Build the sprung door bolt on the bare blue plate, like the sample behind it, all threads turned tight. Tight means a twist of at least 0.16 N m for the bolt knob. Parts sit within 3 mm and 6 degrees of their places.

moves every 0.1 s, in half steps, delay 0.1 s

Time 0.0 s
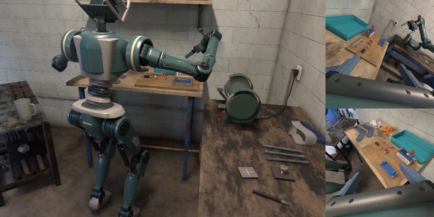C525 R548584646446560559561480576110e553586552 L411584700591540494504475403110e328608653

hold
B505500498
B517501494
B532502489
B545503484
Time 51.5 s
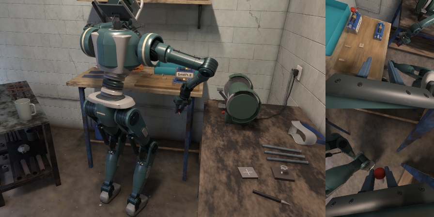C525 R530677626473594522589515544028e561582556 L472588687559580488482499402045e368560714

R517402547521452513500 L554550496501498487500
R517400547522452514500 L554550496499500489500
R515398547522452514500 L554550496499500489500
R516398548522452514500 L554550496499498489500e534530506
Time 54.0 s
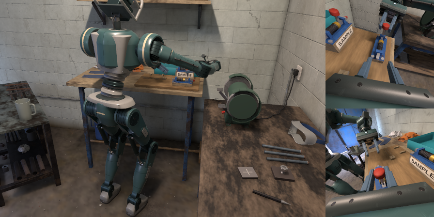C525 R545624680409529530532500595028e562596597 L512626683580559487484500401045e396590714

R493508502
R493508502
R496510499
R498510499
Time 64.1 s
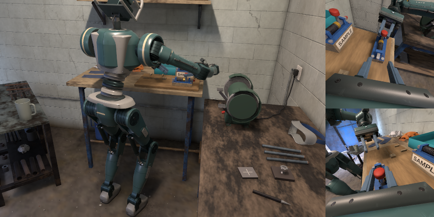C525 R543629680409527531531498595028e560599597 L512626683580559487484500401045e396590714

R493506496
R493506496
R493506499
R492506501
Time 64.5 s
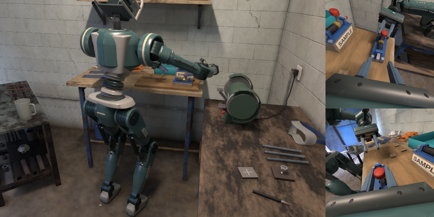C525 R542629680409528531532497595028e560599597 L512626683580559487484500401045e396590714

R494504500
R499504502
R502506501500502500500
R502504501500502500500
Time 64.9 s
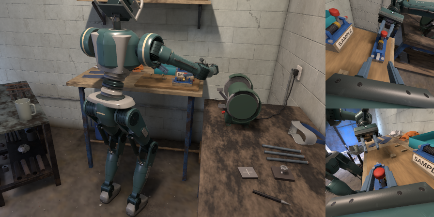C525 R542630680409528531531498595028e560599597 L512626683580559487484500401045e396590714

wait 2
R500504503
R500504506
hold
R500504506
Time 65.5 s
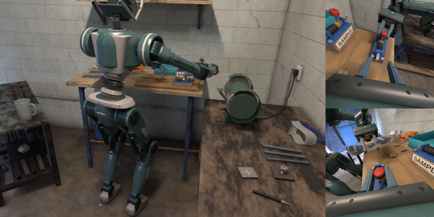C525 R542630681409528531532499595028e560599598 L512626683580559487484500401045e396590714

R499504507
R501504508
hold
R502504504500502500500
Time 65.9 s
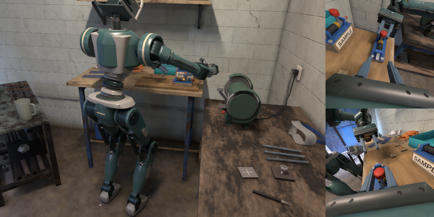C525 R542630681409528530531500595028e560599598 L512626683580559487484500401045e396590714

R502504501500500500500
R500502500497500500500
R501500498
R500498497500498500500
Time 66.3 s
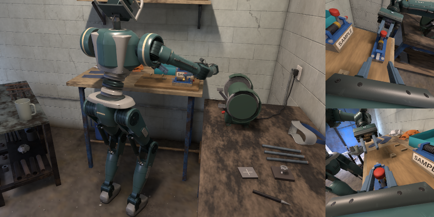C525 R542630681409528530531501595028e560599598 L512626683580559487484500401045e396590714

R500496497
hold
R500500497
R501504498
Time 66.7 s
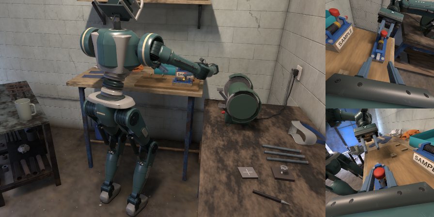C525 R542629681409528529531501595028e560599598 L512626683580559487484500401045e396590714

R501506498
R498508499
hold
R500508500
R500506500
R500506500500502500500
R503506500
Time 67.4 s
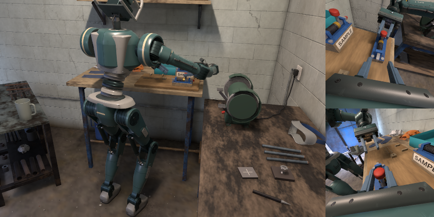C525 R542630681408528529531501595028e560599599 L512626683580559487484500401045e396590714

R504506501
R506506502498500499500
R507506501
hold
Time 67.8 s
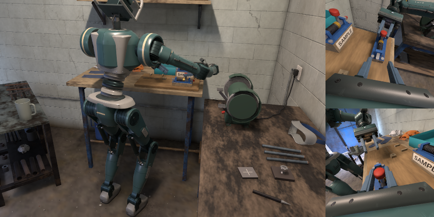C525 R543630681408527529531501595028e560599599 L512626683580559487484500401045e396590714

R506504500
R507506498
hold
R505504497
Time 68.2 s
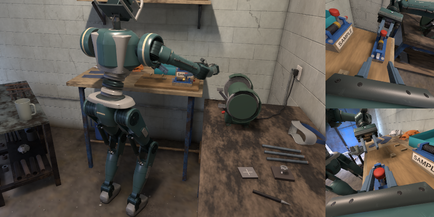C525 R543630681408527529531501595028e560599599 L512626683580559487484500401045e396590714

R504504495
R502506494
R500506494
R498506493
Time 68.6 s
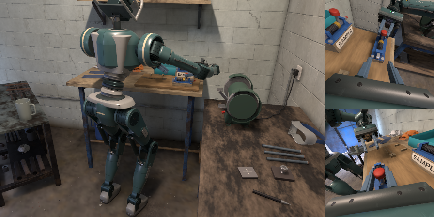C525 R544630680409527530531500595028e560599599 L512626683580559487484500401045e396590714

R497506492
R495506490
R494506492
R495506496494500500500
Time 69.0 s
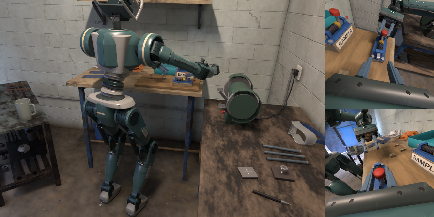C525 R544630680409527531532499595028e560599597 L512626683580559487484500401045e396590714

R497506497494502500500
R499508502497502500500
R500506503497502500500
R502506504
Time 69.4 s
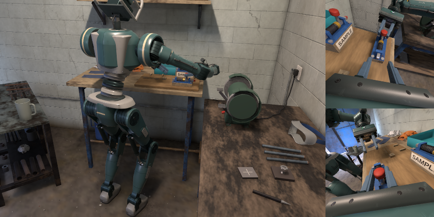C525 R544630680409527532533500594028e560599597 L512626683580559487484500401045e396590714

hold
hold
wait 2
R500506500
R497504500
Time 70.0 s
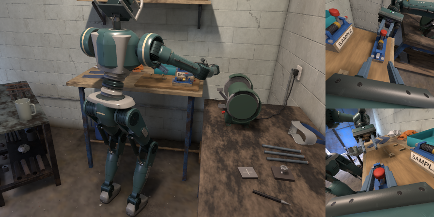C525 R544630681409528532534502594028e560599598 L512626683580559487484500401045e396590714

hold
R496506502
R495506503
R493504505
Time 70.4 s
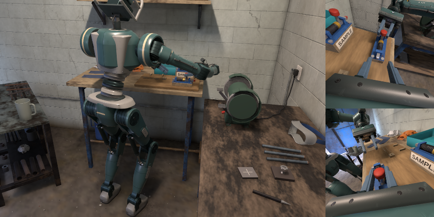C525 R544630681409528532534501594028e560599597 L512626683580559487484500401045e396590714

hold
R497506503
R499506504501502498500
hold
R499504504500500500500
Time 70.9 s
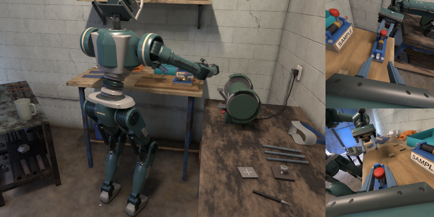C525 R543630681410528533534501594028e560599597 L512626683580559487484500401045e396590714

R499504504500496500500
R500504506501496498500
R500504506501500498500
R500504506501506498500
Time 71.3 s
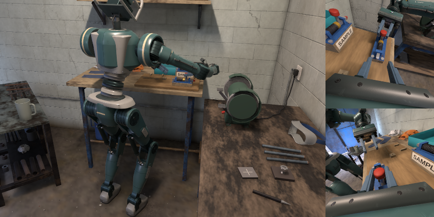C525 R543630681409528530532502595028e560599599 L512626683580559487484500401045e396590714

R500502506
R500500503501502498500
R500498500
R498498499501498498500
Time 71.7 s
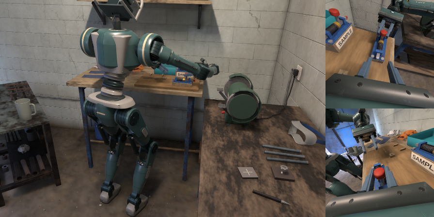C525 R543630681409528532534502594028e560599598 L512626683580559487484500401045e396590714

R498502499
R500504500
R500506500
R500508500
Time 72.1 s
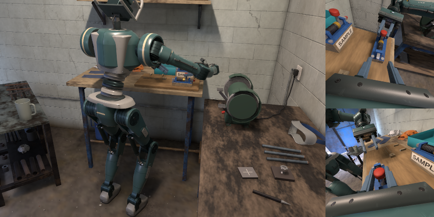C525 R543630681409528531533501594028e560599598 L512626683580559487484500401045e396590714

hold
R500506500
hold
R501506498
R500506497500496500500
R500506497500494500500
hold
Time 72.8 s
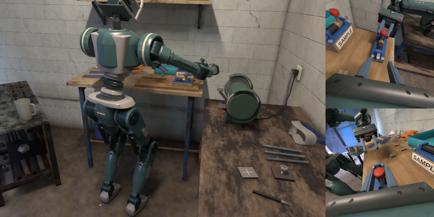C525 R543630681409527530531501595028e560599598 L512626683580559487484500401045e396590714

hold
R500500500500500500500
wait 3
R500500500500500500518
hold
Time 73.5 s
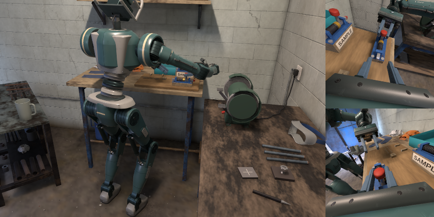C525 R543630681408528529530500595028e560599599 L512626683580559487484500401045e396590714

hold
hold
R500502500498500499500
R501504498495502490500
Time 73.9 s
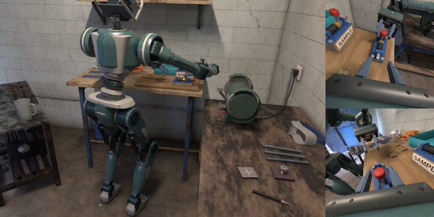C525 R543630681408528529530501595046e560599599 L512626683580559487484500401045e396590714

R501504498494502482500
R503502497493496475500
R504502498491490471500
R504502498491482468500
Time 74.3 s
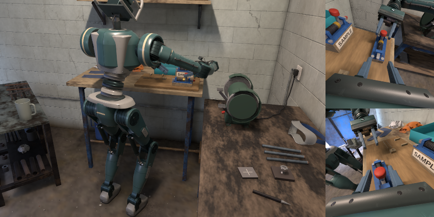C525 R544630680413542526529501596046e561596597 L512626683580559487484500401045e396590714

R503502497493472465500
R500502497494464461500
R503502497496460459500
R503502497500458457500
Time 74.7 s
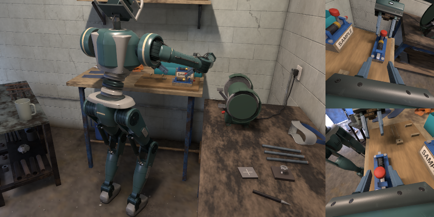C525 R544631679427569502503501600046e562589607 L512626683580559487484500401045e396590714

R504502498504454456500
R504500498507452456500
R504500498511448457500
R503500500516448461500
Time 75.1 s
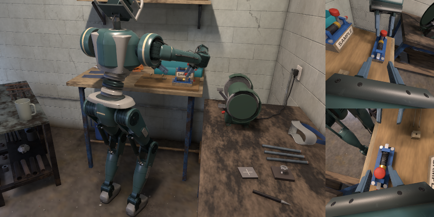C525 R545631679453587486472500596046e561585612 L512626683580559487484500401045e396590714

R503500500519446463500
R503502500520444467500
R504500501522446474500
R504500501524446478500
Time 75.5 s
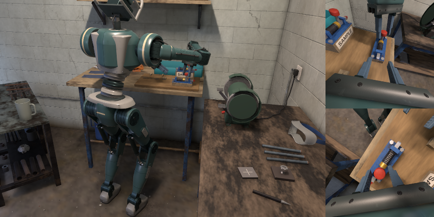C525 R546631679487598488431500572046e562581611 L512626683580559487484500401045e396590714

R502500501521446481500
R499500502519448487500
R502500501514450493500
R500500500507452498500
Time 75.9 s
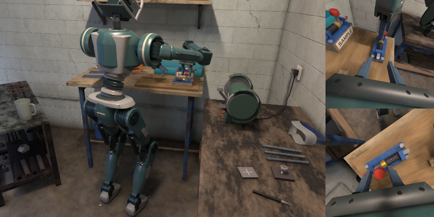C525 R546631679499600499410500544046e563580607 L512626683580559487484500401045e396590714

R500502500503456500500
R500500500500460500500
R500500500500464500500
R500500500500470500500
